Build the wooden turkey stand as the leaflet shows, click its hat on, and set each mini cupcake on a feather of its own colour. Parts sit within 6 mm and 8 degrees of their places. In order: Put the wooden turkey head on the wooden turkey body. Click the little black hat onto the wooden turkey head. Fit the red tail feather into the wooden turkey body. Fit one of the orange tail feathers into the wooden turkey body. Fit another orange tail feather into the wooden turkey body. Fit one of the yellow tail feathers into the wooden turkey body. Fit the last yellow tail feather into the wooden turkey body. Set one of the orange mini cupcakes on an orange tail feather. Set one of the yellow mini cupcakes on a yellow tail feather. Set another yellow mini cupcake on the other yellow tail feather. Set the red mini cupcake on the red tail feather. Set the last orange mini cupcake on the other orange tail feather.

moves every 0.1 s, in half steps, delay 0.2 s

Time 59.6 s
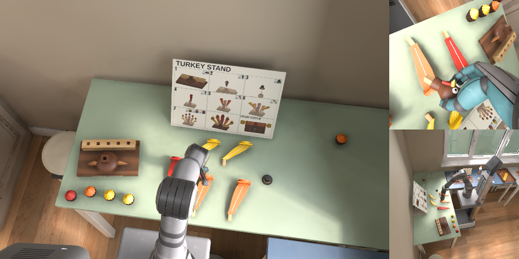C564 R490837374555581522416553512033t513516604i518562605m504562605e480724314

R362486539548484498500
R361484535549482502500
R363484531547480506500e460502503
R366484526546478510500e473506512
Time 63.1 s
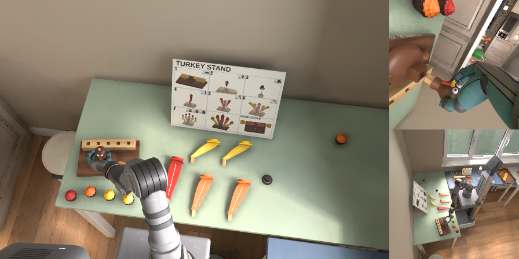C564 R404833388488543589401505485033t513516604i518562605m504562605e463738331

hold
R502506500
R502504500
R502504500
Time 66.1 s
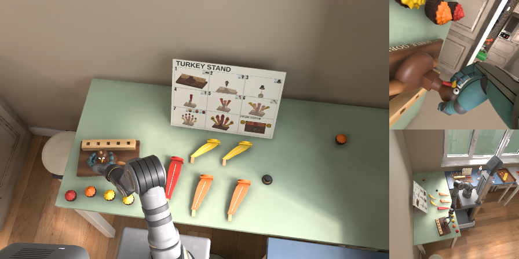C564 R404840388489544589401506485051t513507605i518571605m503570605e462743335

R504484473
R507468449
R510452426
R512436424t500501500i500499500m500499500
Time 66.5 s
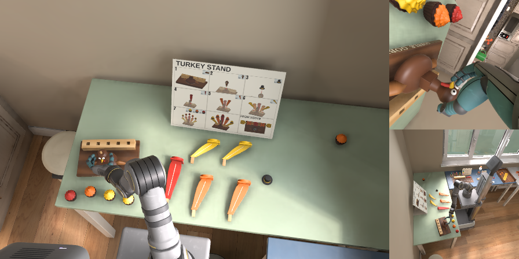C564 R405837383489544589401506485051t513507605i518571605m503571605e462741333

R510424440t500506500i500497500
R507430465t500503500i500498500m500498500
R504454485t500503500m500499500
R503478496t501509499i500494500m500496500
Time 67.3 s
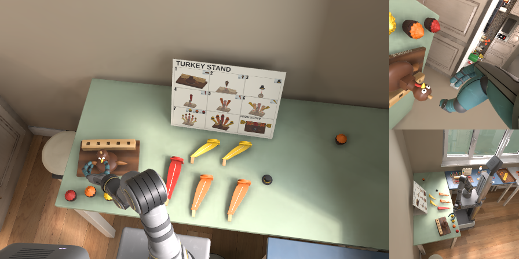C564 R406825373489544589401506485038t513515604i518565605m503567605e464728320

B499502490
Rm500501500 B498505474
B496509456
B495511442
B495513435
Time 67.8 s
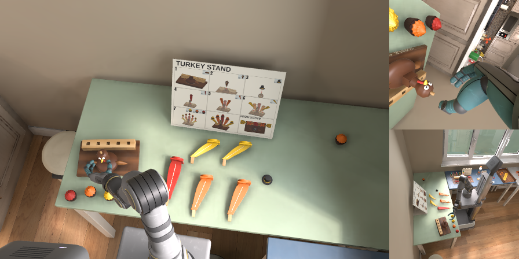C564 R410825376493544590401506489042t513512604i518567605m503567605e465728320

B495513434
B495512439
B496509451
R502498500 B497506468
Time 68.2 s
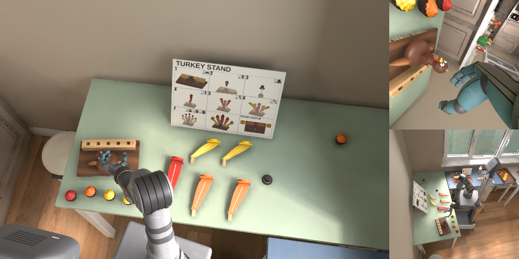C564 R425825385509544589400506508043t513512604i518567605m503567605e469728319

B499503486
hold
hold
hold
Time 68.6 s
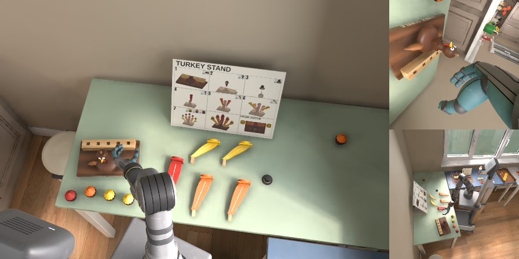C564 R432825387517544588401506516043t513512604i518567605m503567605e470728319

R506500501500502502500
R528504512497510510500
R554508523493518521500
R577510534490526530500
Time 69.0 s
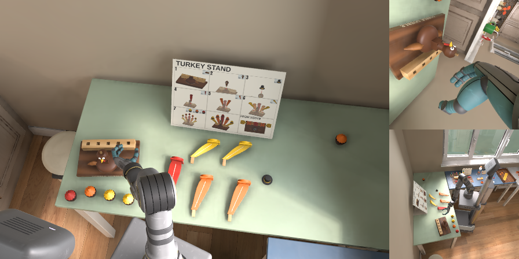C564 R432825387517544588401505516043t513512604i518567605m503568605e471728319

R588512537489530536500
R592512538489532538500
R591512534489534538500
R593512532489534538500
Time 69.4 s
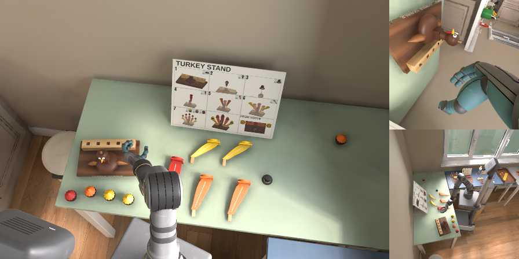C564 R443827392521552583405491530043t513512604i518567605m503568605e477731321

R591510530489534538500
R590510526491534538500
R588510523491532538500
R585508517493532537500
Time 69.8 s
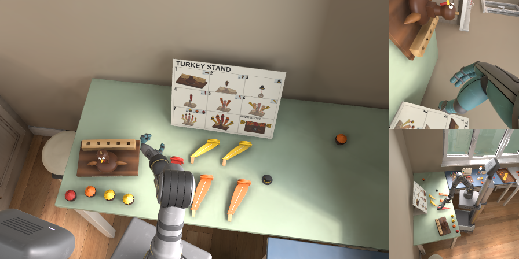C564 R458829397524562575416474548043t513512604i518567605m503568605e484733323

R584508513493534537500
R582506509493534537500
R583506505495534539500
R583506501495534539500
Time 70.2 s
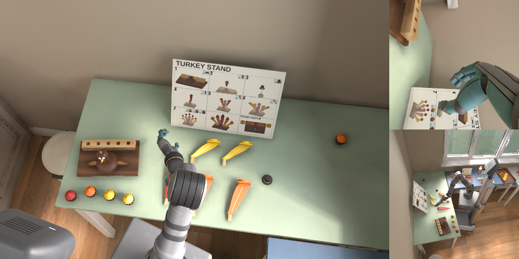C564 R472831400523570568433461563043t513512604i518567605m503568605e490735322

R582508497497534539500
R580508493497534539500
R580508491497534539500
R579508487499534538500
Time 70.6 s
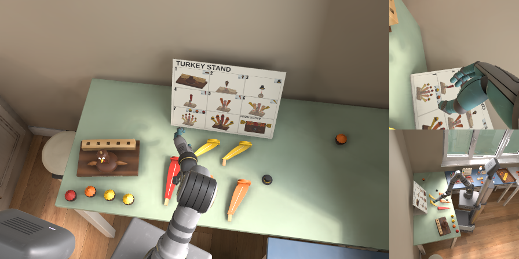C564 R485832400519576562457450575043t513512604i518567605m503568605e497737321

R579508485499534536500
R578510481499534536500
R578510479499534538500
R578510477501534538500
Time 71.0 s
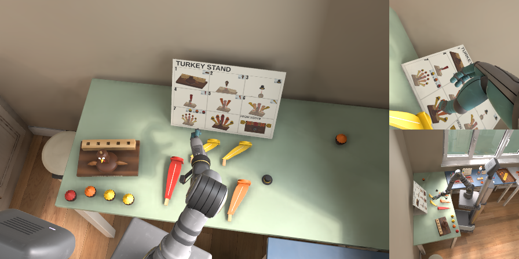C564 R497834398514580558483444581043t513512604i518567605m503568605e502738318

R577510475503534538500e541514474
R577512473503534538500
R577514470503534538500
R576514468503534538500
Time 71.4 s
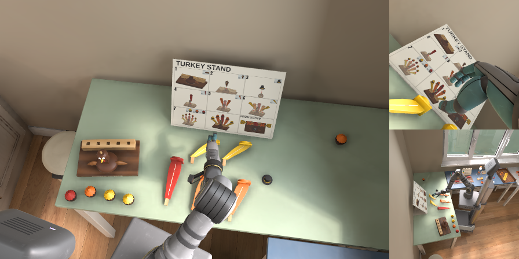C564 R511836394506582556515444581043t513512604i518567605m503568605e508740315

R574516464505534538500
R574516462507534537500
R573516460507534537500
R571516458507534539500
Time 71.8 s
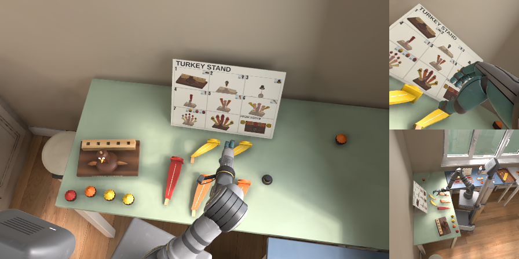C564 R522838389500582557538447576043t513512604i518567605m503568605e514743310

R571518456507534537500
R569518454509534537500
R568520451509534537500
R566520449511534537500
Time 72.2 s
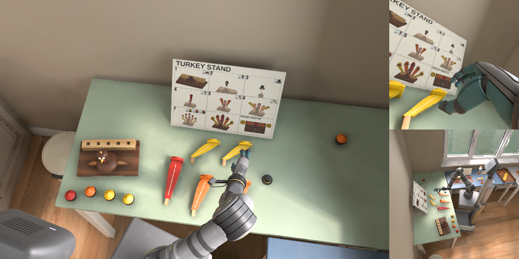C564 R533841382494579561562455564043t513512604i518567605m503568605e519745305

R566522447511534537500
R563522445513534537500
R563524441513534537500
R558524440513532537500
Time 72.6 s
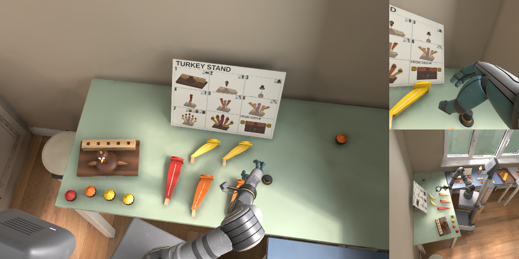C564 R545845373490572568583468546043t513512604i518567605m503568605e524748299

R558524440513532537500
R557528444513534537500
R554534452513534535500
R547544476512530533500
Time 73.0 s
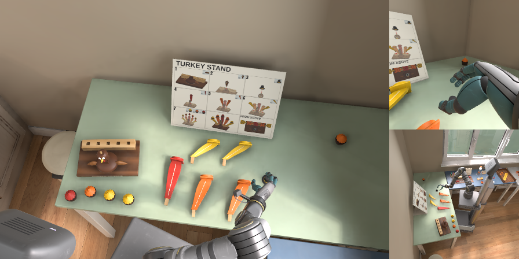C564 R553848365489566575594482530043t513512604i518567605m503568605e527752291

R538550499510526527500
R523540509506516517500
hold
hold
